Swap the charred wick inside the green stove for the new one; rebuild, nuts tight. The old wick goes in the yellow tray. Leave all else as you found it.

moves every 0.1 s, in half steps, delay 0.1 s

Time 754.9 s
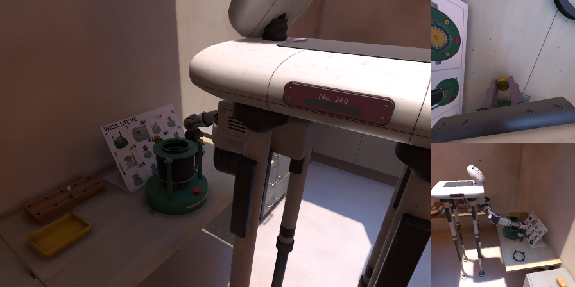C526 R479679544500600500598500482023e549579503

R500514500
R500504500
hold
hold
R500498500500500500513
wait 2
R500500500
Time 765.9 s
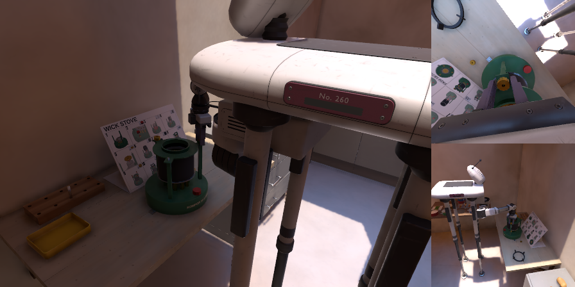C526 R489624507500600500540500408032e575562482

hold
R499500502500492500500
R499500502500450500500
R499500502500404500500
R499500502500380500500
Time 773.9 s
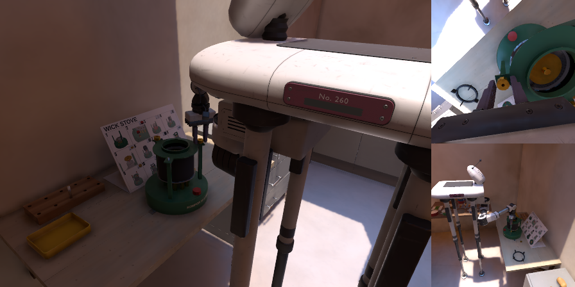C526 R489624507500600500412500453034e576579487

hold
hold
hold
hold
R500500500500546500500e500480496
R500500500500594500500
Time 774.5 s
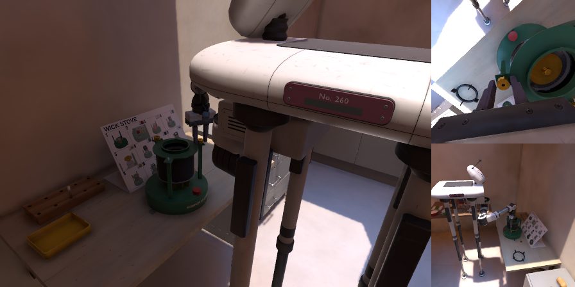C526 R489624507500600500411500455031e576579487

R500500500500616500500
R500500500501616503500
R500500500501616503500
R500500500500616500500
R500500500500616500500
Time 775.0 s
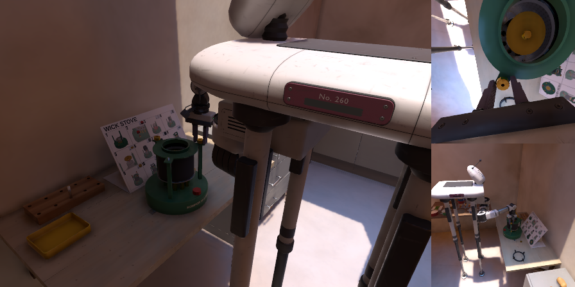C526 R489624507500600500415500553031e576570484

R500500500499618502500
R500500500501618503500
R500498500502616501500e498476492
R500500500500616500500e499490497
R500500500500616500500e498494499
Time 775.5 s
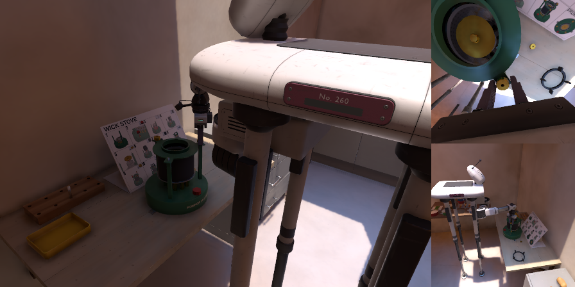C526 R489624507500600500505500600031e575561482

R500500500500616500500e499502502
R500500500502616501500
R500500500501618503500e501500498
R500500500499618502500e500502500
R500500500499616502500e499504502
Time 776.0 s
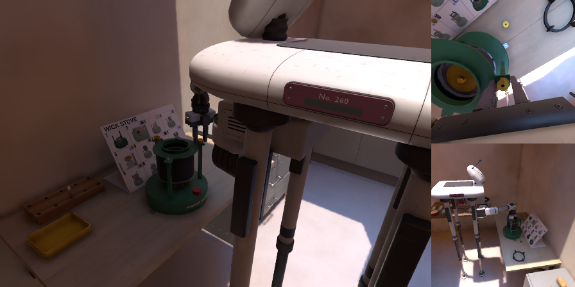C526 R489624507500600500589500545031e575560481

R500500500500616500500e499502502
R500500500500616500500e498494499
R500500500500616500500e501506503
R500500500500618500500
R498500499502610501468e501508503
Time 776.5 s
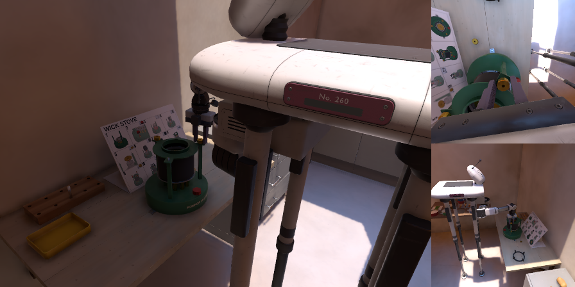C526 R489624507500600500583500445031e575561482

R500500500500570500500e503518507
R500500500500526500500
R502500501500504500500
R499500502
hold
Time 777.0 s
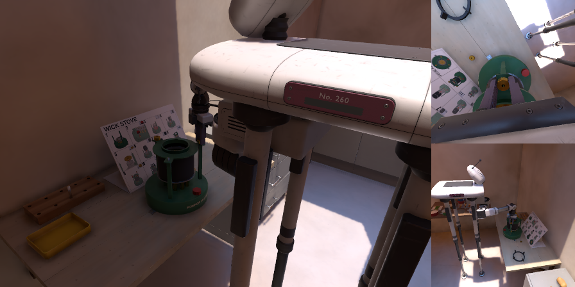C526 R489624507500600500553500416024e576562482

R499500502500492500500
R499500502500450500500
R499500502500404500500
R499500502500380500500
R499500502500374500500e501544513
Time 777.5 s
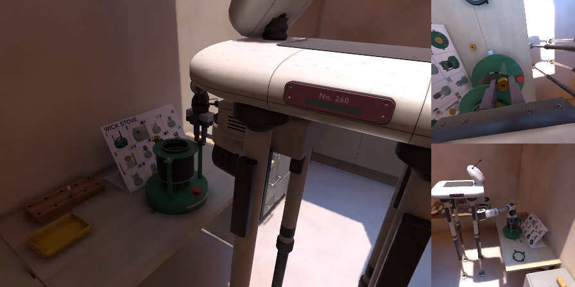C526 R489624507500600500585500447024e576565483

R500500500500374500500
R500500500500376500500
R500500500501376498500
R500500500501376498500
R500500500501374498500e498520506
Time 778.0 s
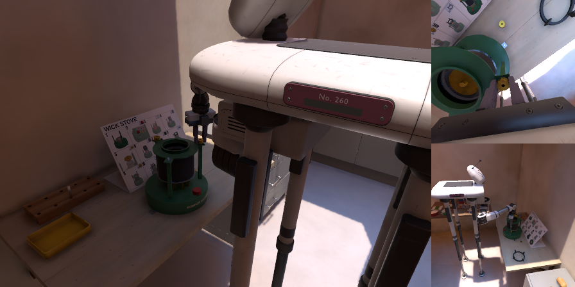C526 R489624507500600500584500554024e576576486

R502500501501374498500e500500500
R502500501501376498500
R502500501501376498500e499508502
R502500501501376498500e498492499
R502500501501376498500
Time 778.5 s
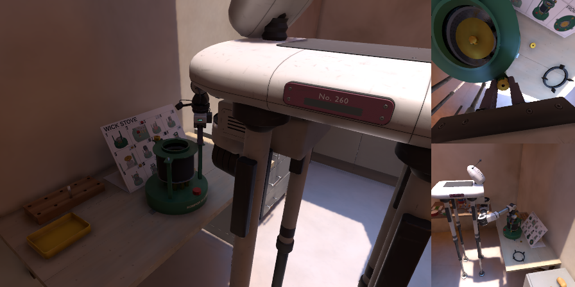C526 R489624507500600500487500599024e576579487

R501500503501376498500e500496500
R501500503501376498500e498490499
R501500503501376498500
R501500503501374498500e498510503
R501500503501374498500e502488497
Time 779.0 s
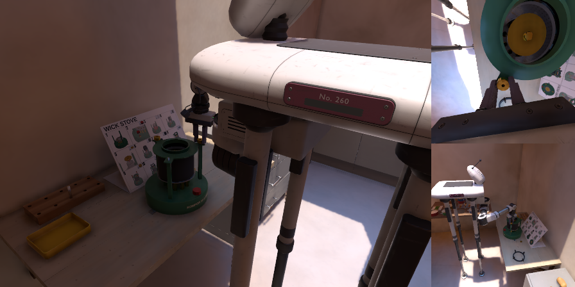C526 R489624507500600500405500532024e576579487

R501500503500376500500
R500500500500376500500e499510502
R500500500501384498510e501492498
R500500500501426498509
R502500501500470500500
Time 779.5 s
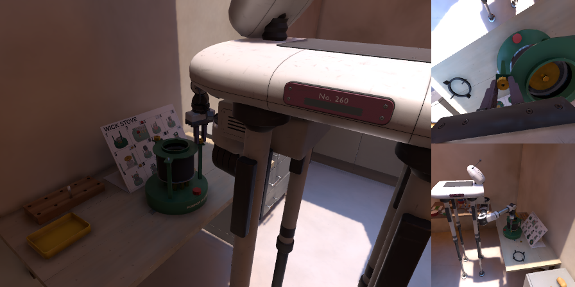C526 R489624507500600500426500432023e576578487

hold
hold
hold
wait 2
R500500500500550500500e499474494
R500500500500600500500
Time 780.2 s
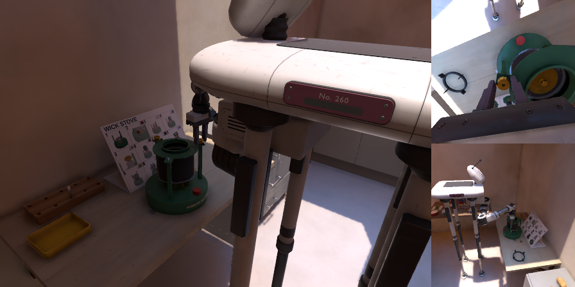C526 R489624508500600500430500428032e576578486

R500500500500624500500
R498500499499624502500
R500500500499624502500
R500500500500624500500
R500500500500626500500
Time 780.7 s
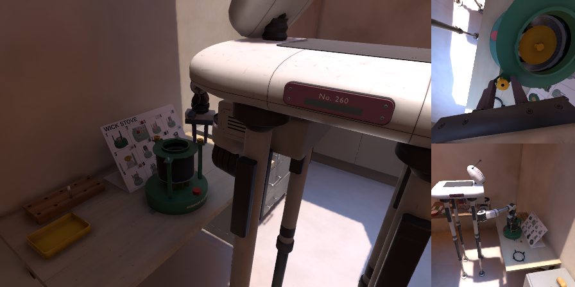C526 R489624507500600500402500521032e576568484

R500500500502626501500
R500498500502624501500e501480491
R500500500501624503500e500492496
R500500500501624503500e502508501
R500500500500624500500e500498500
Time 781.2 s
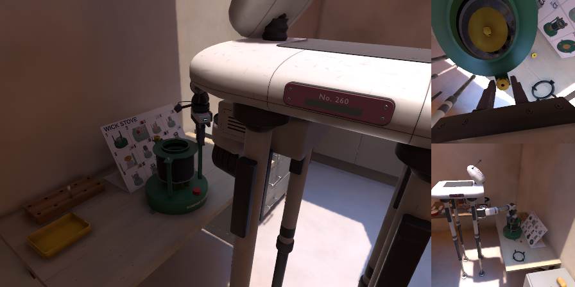C526 R489624507500600500478500597032e575561482

R500500500500624500500e497498501
R500500500500624500500e500498500
R500500500501624503500e500504500
R500500500501624503500e502506501
R500500500500624500500e498494499
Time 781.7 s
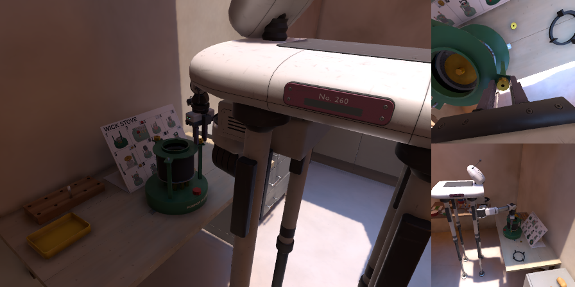C526 R489624507500600500578500563032e575561482

R500500500500624500500e499502502
R500500500500626500500
R500500500500626500500e502502501
R500500500500624500500e499500502
R498500499501624503500e503512502
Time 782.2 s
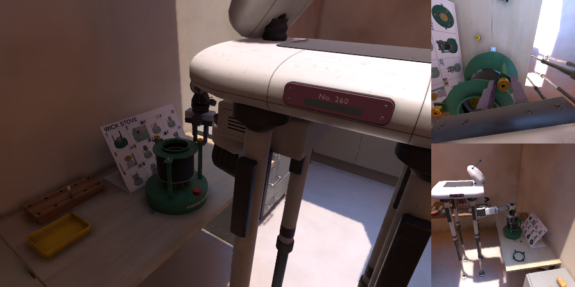C526 R489624507501600500590500456032e575560481

R500500500502624501500e501498498
R500500500500616500468
R500500500500574500500
R500500500500530500500
hold
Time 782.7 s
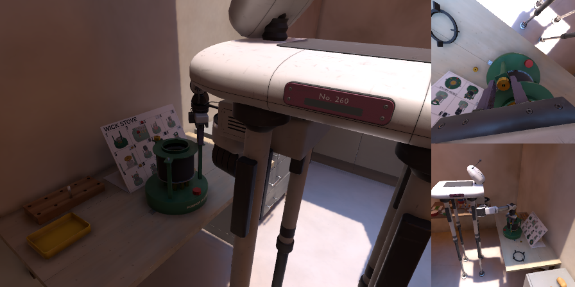C526 R489624507500600500514500401032e575558481

hold
hold
hold
hold
R499500502500450500500
R499500502500402500500
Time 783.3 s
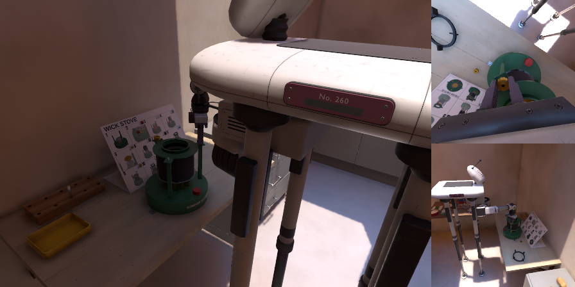C526 R489624507500600500511500401023e575557481

R499500502500380500500e509550515
R499500502500378500500
R499500502500376500500
R499500502501376498500
R499500502501378498500
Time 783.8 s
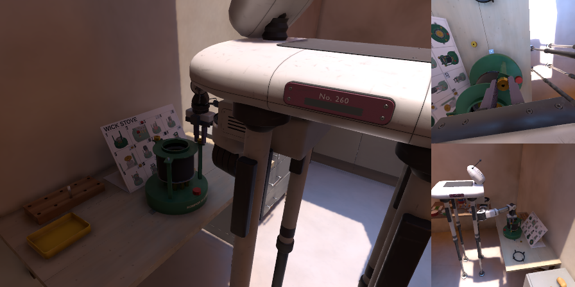C526 R489624507500600500589500455023e576568484

R499500502501378498500e500540512
R501500503501376498500
R501500503499376497500
R501500503501378498500e497516505
R499500502501378498500e500496500
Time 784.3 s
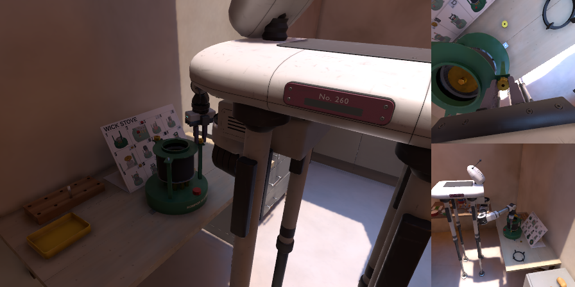C526 R489624507500600500580500559023e576578486

R501500503501378498500
R501500503501376498500e498508503
R501500503501376498500e501492498
R501500503501376498500
R501500503501378498500e500498500
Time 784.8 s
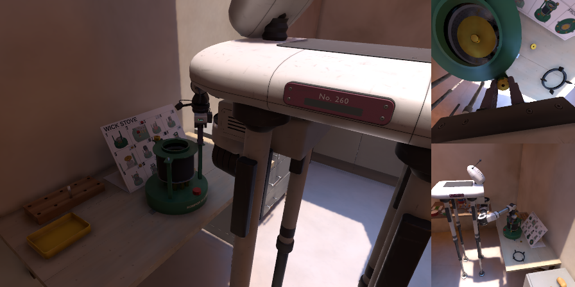C526 R489624507500600500484500599023e576578487

R501500503501378498500e501492498
R501500503501378498500
R501500503501376498500e498508503
R501500503501376498500e501490498
R501500503501378498500
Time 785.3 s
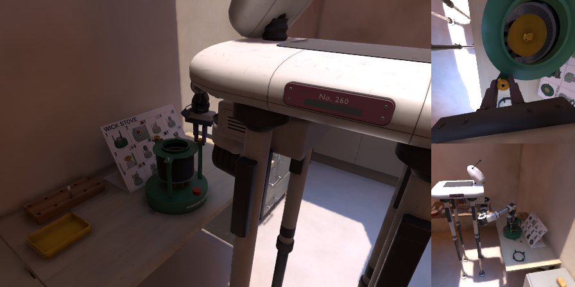C526 R489624507500600499405500530023e576579487

R501500503501378498500e498508503
R501500503501376498500e502488497
R501500503503376499500
R501498503503386499500
R499496502500426500500
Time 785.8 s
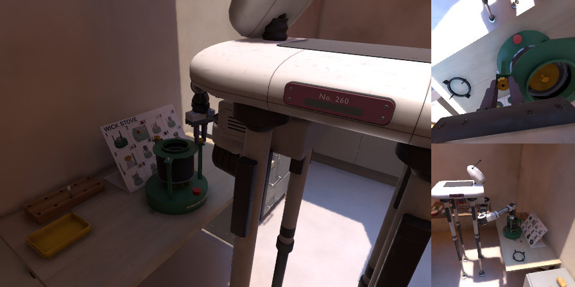C526 R489624507500600500430500429023e576578487

R499494502
hold
hold
hold
R500480500
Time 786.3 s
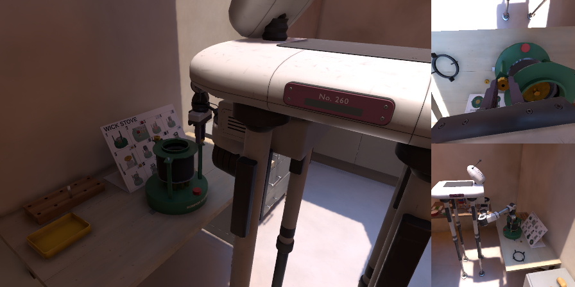C526 R489623507500600500457500410023e575580487

R501460506501504498500
R505456522501516498500
R508466539500534500500
R512490555499562502500
R516512565502584501500
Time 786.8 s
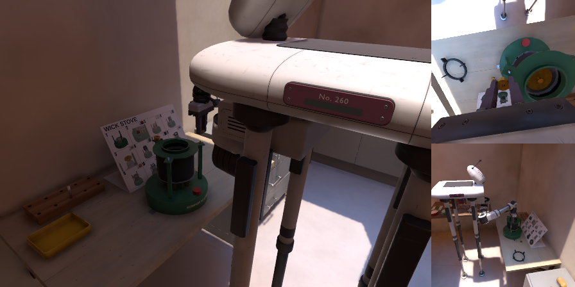C526 R490615513500600500442500419023e574576487

R516532567502598501500e499486497
R516546565502602501500
R513556558500604500500
R511562552500604500500
R510568544502604501500
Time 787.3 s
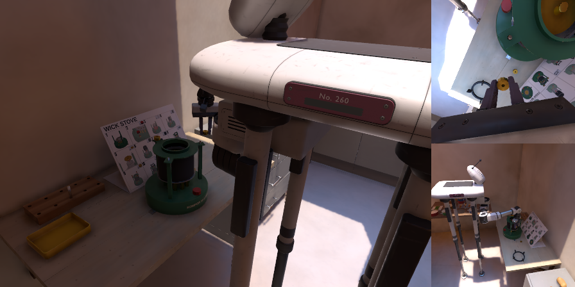C526 R494626529501600499400500495023e573574488

R510572540502604501500
R509574534502606501500
R508574529502606501500
R504576524502604501500
R503578521502604501500
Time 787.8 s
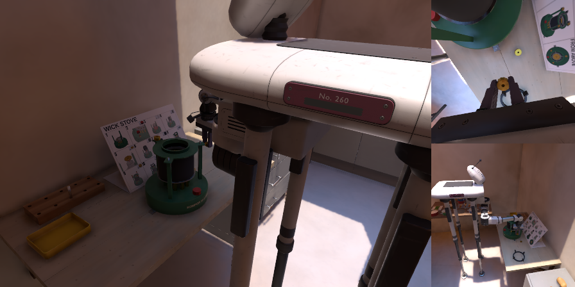C526 R496645539500600500438500578023e572579490

R504580517502606501500
R506580513501606503500e496546507
R503582509501604503500
R502586508500598500500
R500584504500570500500
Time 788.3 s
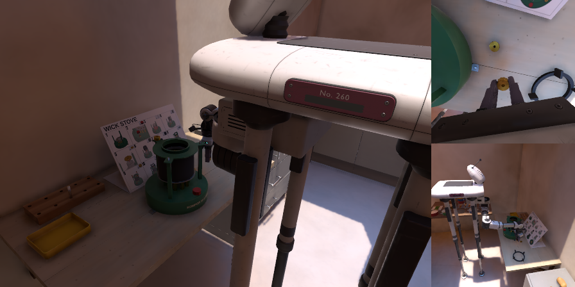C526 R497667542500600500527500596023e570590492

R501576503500538500500
R502556501502514501500
R500534500
R500516500500500500500
R500504500
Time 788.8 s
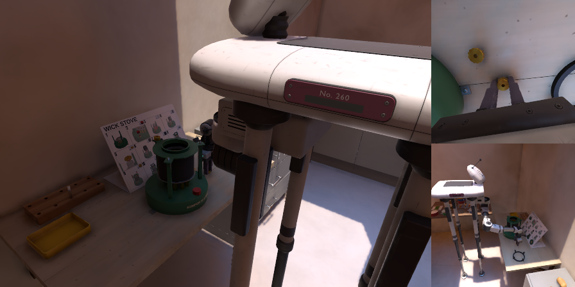C526 R497682543500600500551500586023e568599493

hold
hold
R500500500
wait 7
R500500500500500500513
hold
hold
hold
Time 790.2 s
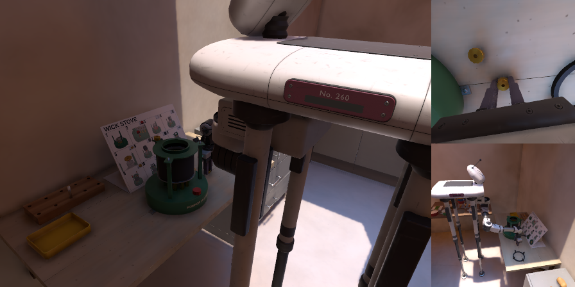C526 R497682543500600500551500586027e568599493

hold
hold
R500494500
R500478500
R501456498500504500500
R499428497500516500500
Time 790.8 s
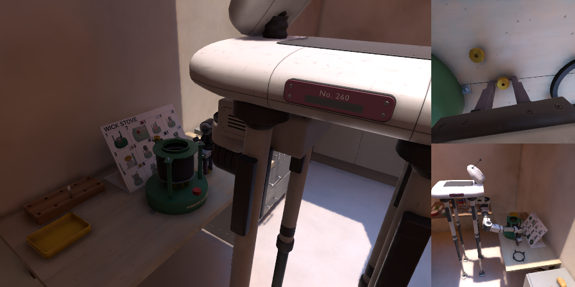C526 R497680543500600500551500586036e568597493

R495406497500534500500
R487388491500560500500
R479378489500584500500
R469376482500594500500
R459380476499596502500
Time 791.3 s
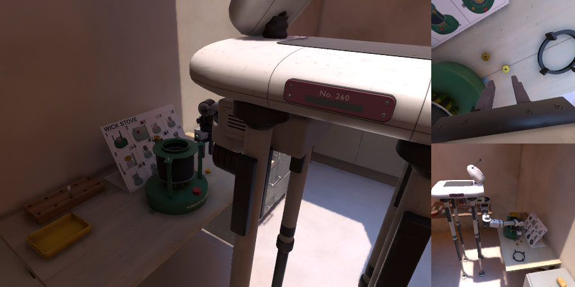C526 R495655541500600501581500559036e570584492

R447386468499596502500
R438394463499596502500
R427404458500596500500
R419414453500596500500e444438514
R409426446499596502500e435444516
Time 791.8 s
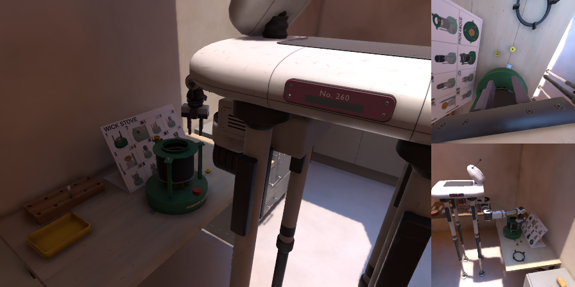C526 R480625533500600501597500476036e562566494

R402438442499596502500e431468522
R397454441499594502500e423472524
R397472441499586502500e420468518
R412494448499562502500
R433512460499536502500
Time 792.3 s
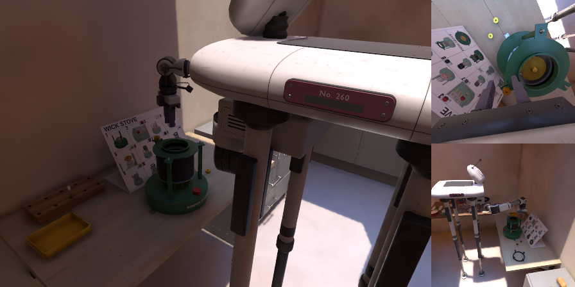C526 R455611518500600501547500412036e543555499

R464524479499516502500
R485528493
R498520499
R500508500500500500500
hold
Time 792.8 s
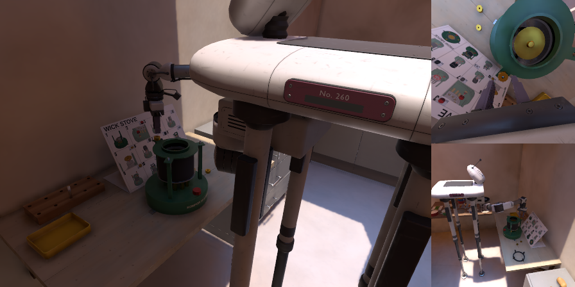C526 R446615512500600500532500405036e535554501

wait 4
R500502500
R500504500
hold
hold
hold
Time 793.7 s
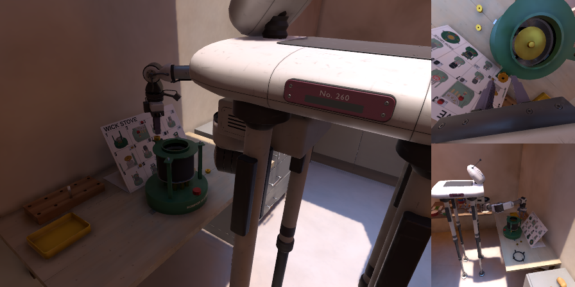C526 R446616512500600500532500405036e535554501

R500522500
R497540501
R497544501
R499534502
R500520500
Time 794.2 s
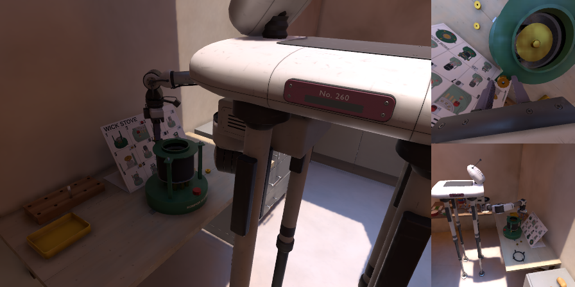C526 R445623513500600500532500405036e535557502

hold
hold
R500500500500500500464
hold
hold
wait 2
